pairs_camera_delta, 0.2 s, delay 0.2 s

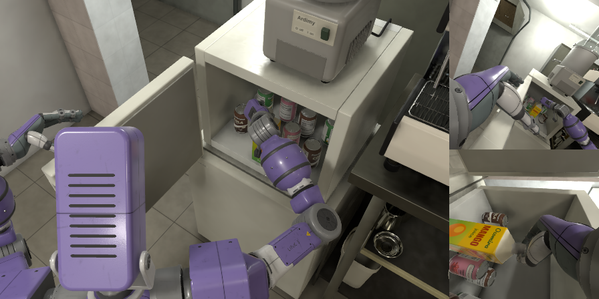R 139 -120 1273, 57 -13 81, -72 -54 43, 13, tips 14 28 124, 15 67 125, 6 45 63, -10 43 56. L -359 -37 922, 94 13 31, 5 86 -50, 96, tips 15 12 123, 21 -106 124, 4 -106 125, -13 -107 122. Camera 1155, -3 -63 -77

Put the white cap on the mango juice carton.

R: position x=+0 y=+5 z=+6 rotation rx=+0.0 ry=+0.0 rz=+0.0 grip=-13 thumb thumb_x=+1 thumb_y=+13 thumb_z=-3 index index_x=+2 index_y=-13 index_z=-4 middle middle_x=+0 middle_y=+0 middle_z=+0 ring ring_x=+0 ring_y=+0 ring_z=+0 | L: position x=+0 y=+0 z=+0
